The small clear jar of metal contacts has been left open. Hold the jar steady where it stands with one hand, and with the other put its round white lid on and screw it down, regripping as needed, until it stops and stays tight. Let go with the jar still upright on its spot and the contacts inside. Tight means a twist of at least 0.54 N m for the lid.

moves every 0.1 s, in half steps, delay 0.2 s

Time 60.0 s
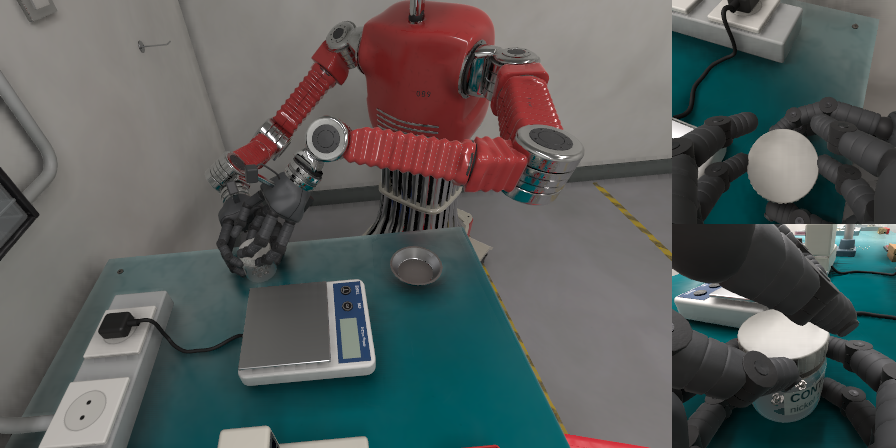C542 R456623365538526411408500461050t519467646i518533646m482534646r482467646e445630495 L455610363430567474466500594039t518527646i518473646m482466647r482533648e577581369

Ri502466489m502464488r502534488 L500498503500524500500m500526493r500475493
Ri502466489m502464488r502534488 L500498503502524501500r500474492e511498499
Ri502466489m502464488r502535488 L502498501502524501500m500528492r500473491
Ri502466489m502464488r502534488 L500496503500522500500r500472491
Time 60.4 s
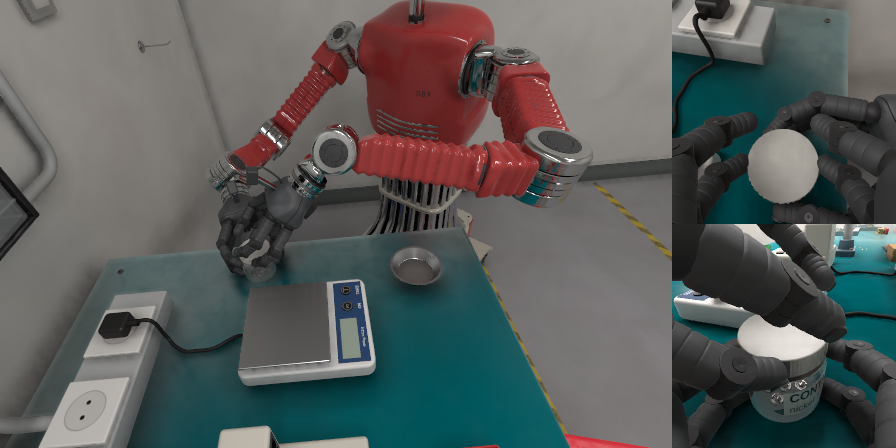C542 R456623365537526411408500462050t519467646i518533646m482534646r482467646e445630495 L455611364427567485480501598039t518527646i518473646m482467647r482534648e579581369

Ri502466489m502464488r502535488 L500498503500522500500m500529492r500471490
Ri502466489m502464488r502534488 L500496503500524500500m500530492r500470490
Ri502466489m502464488r502535488 L502496501500524500500m500531491r500469489
Ri502466489m502464488r502535488 L500498503500524500500m500532490r500468488
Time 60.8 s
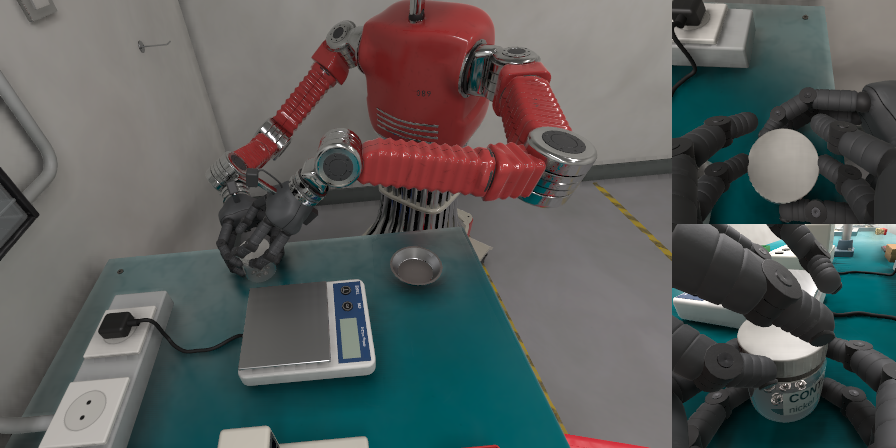C542 R456623365537526411407500462050t519467646i518533646m482534646r482467646e446630496 L455611364426567497496500600039t518527646i518473646m482467647r482534648e580582368

Rt499524493i502466489m502464488r502535488 L500498503500524500500m500533490r500467488
Ri502467489m502464488r502535487 L500498503500524500500m500534490r500465487
Ri502467489m502464488r502535487 L500498503500524500500
Ri502467489m502464488r502535487 L500498503500526500500m500535489r500463486
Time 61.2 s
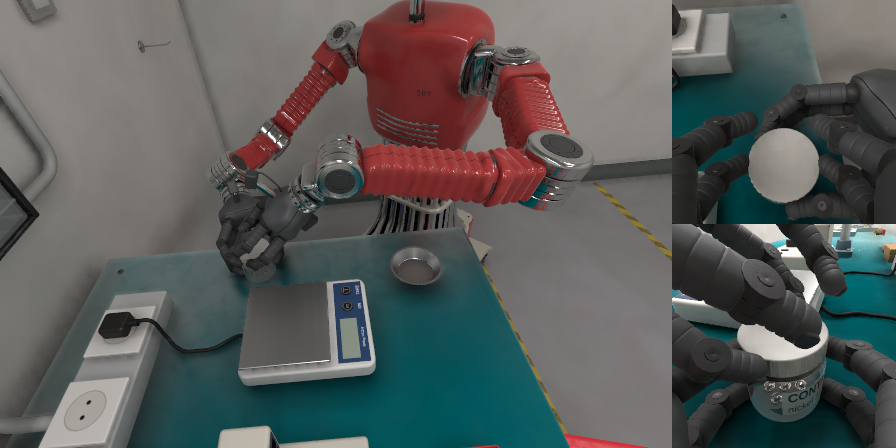C542 R456622365536526410407500463050t519467646i518533646m482534646r482467646e446630496 L455611364426567506509500600039t518527646i518473646m482467647r482534648e579583369

Ri502467489m502465488r502535487 L500498503502526501500m500536489r500463485
Ri502467489m502465488r502535487 L499498504503526500500m500536489r500462485
Ri502467489m502465488r502535487 L499496504501526498500m500537489r500461485
Ri502467489m502465488r502535487 L498496506500522500500m500537488
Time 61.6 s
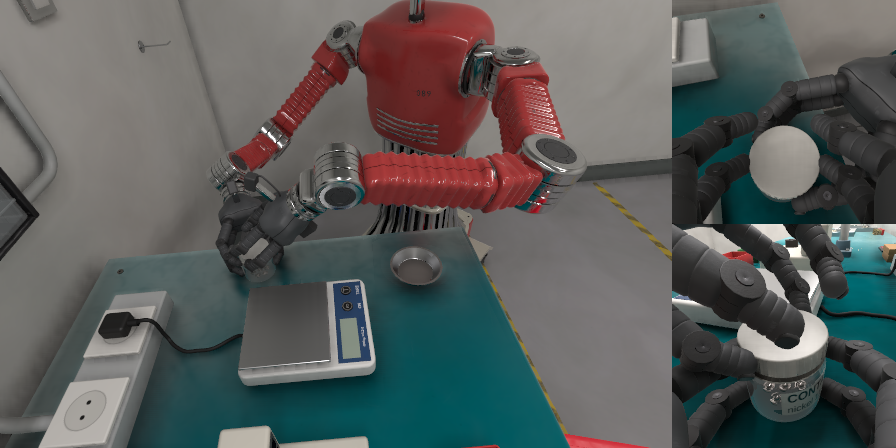C542 R456622365536526410407500463050t519467646i518533646m482534646r482467646e446630496 L455611364428567517523500597039t518527646i518473646m482468646r482534648e578585369

Ri502467490m502465489r502536487 L498496506500518500500m500538488r500460484
Ri502467490m502465489r502536487 Lm500539488r500459484
Ri502467490m502465489r502536487
Ri503468490m502465489r502536487 L499496507502506501500r500458483
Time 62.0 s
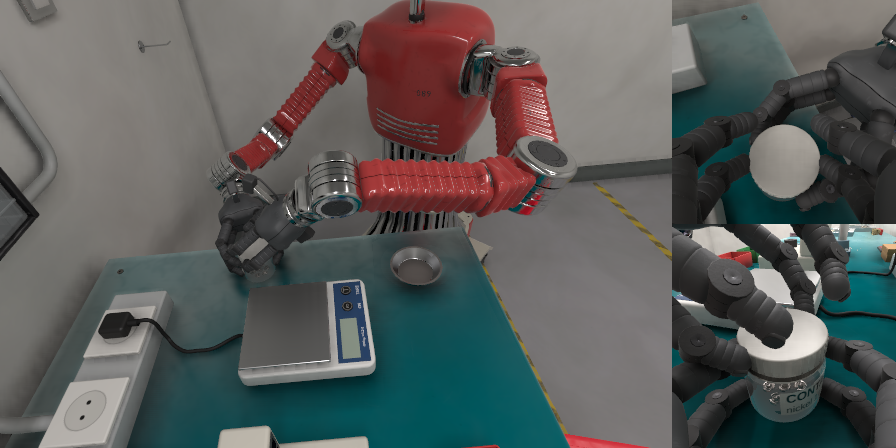C542 R455622365535526410407501464050t519466646i518533646m482534646r482466647e445630496 L455611364430567525534500594039t518527646i518473646m482468646r482534648e574586370

Ri503468490m502465489r502536487
Ri503468490m503465489r502536487 Lt500504500i500497500m500536489r500460484
Ri503468490m503465489r503536487 L498496506t500507500i500493500m500533490r500464485
Ri503468490m503465489r503536486 L498494506t500510500i500490500m500529492r500467487
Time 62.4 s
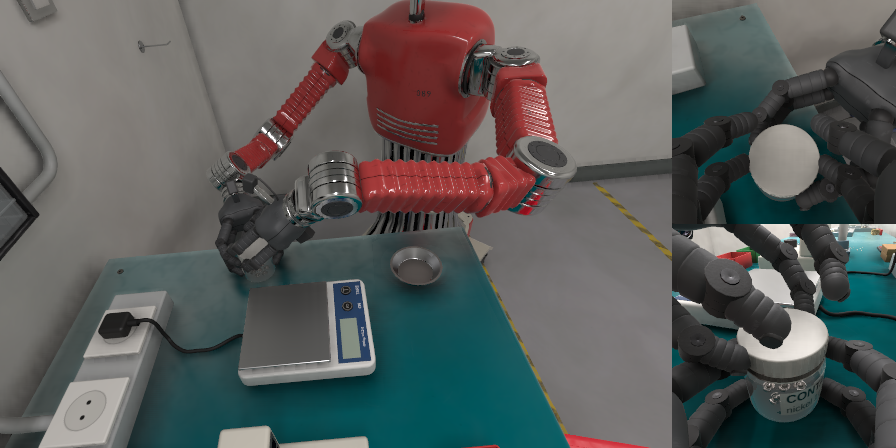C542 R455622365535526410407501464050t519466646i518533646m482534646r482466647e446630496 L455611364430567525534500594039t518527646i518473646m482468646r482534648e575586370

Ri503468490m503465489r503536486 Lt500511500i500489500m500524494r500472489
Ri503468490m503465489r503536486 Lt500511500i500488500m500519496r500476491
Ri503467490m503465489r503536486 Lt500511500i500488500m500513498r500482493
Ri503467490m503465489r503536486 Lt500511500i500488500m500507500r500488495
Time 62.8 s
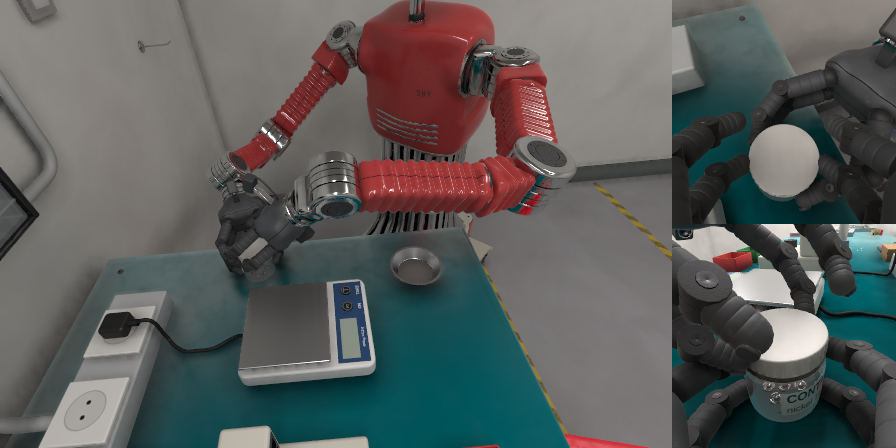C542 R455622365536526410407501463050t519467646i518533646m482534646r482467647e445630496 L455611364430567525534500594061t518539646i518462646m482468646r482534647e574586370

Ri503467490m503465489r503536486 Lt500511500i500488500m500500502r500495498
Ri503467490m503465489r503536486 Lt500508500i500491500m500495502r500499499
Ri503467489m503465488r503535487 Lt500505500m500492502r500504500
Ri503466489m503464488r503535487 Lm500490501r500508501
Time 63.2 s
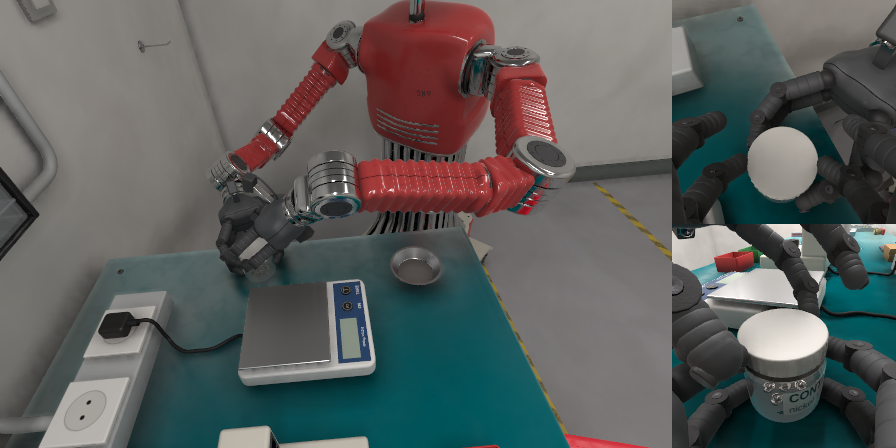C542 R456623365537526411407501462050t519467646i518533646m482534646r482467646e446630496 L455610365430567526535500594089t518553647i518448647m482464647r482534646e574586370

Ri503466489m503464488r503534488 Lm500487500r500513501
Rt500513497i502480495m502479495r502520495 L503496500m500487498r500517501
R503496500t500501500i500498500m500498500r500502500 L506490499m500490498r500514500
Rt500499500i500501500m500501500r500499500 L512476497r500511499
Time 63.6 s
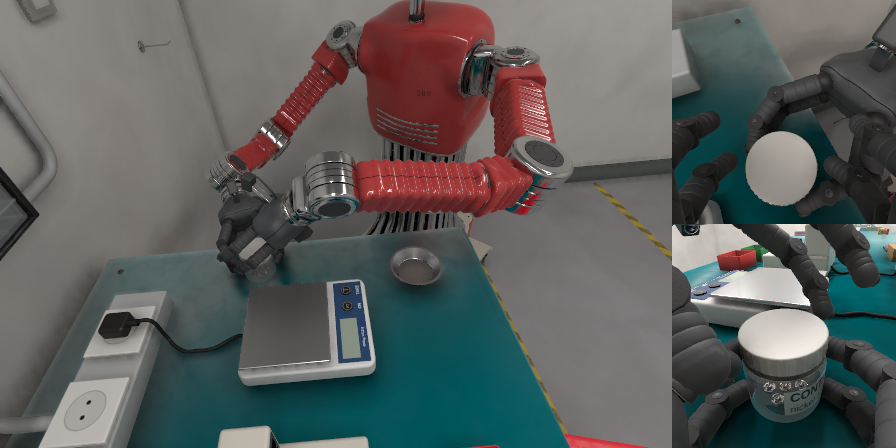C542 R456623365538526411408500461051t519467646i518533646m482535646r482467646e445630496 L455610365431567527536500593096t518556647i518444647m482450648r482546647e573586370

L521460499r500508499
Rt500500499 L533448500
Rt500499500i500500499m500501500r500499500 L539448503m500499500r500501500
Rt500496500i500504500m500504500r500496500 L543454503r500499500
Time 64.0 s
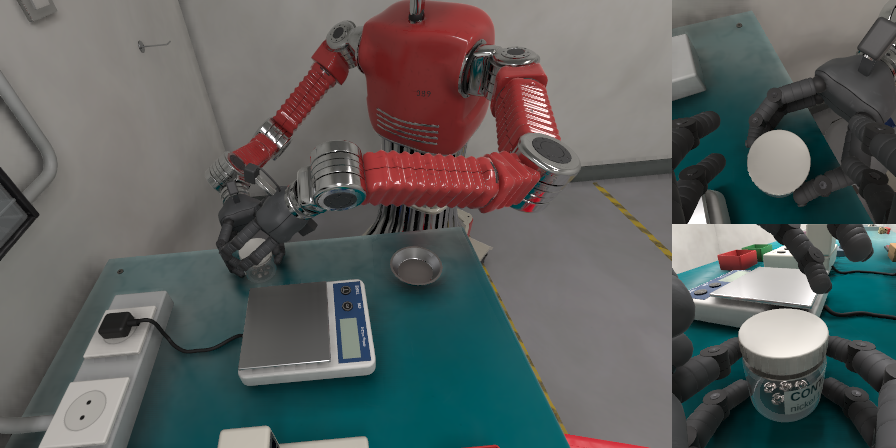C542 R456623365538526411408500461055t519465646i518536646m482537646r482465646e446630495 L459603365431567527536500593096t518556647i518444647m482445647r482557646e577583369

Rt500491500i500509500m500508500r500491500 L545456505
R499496507t500489500i500512500m500511500r500488500 L548458507
R495494516t500489500i500512500m500511500r500488500 L551460507
R486488534502500501500t500490500i500511500m500511500r500489500 L551464507
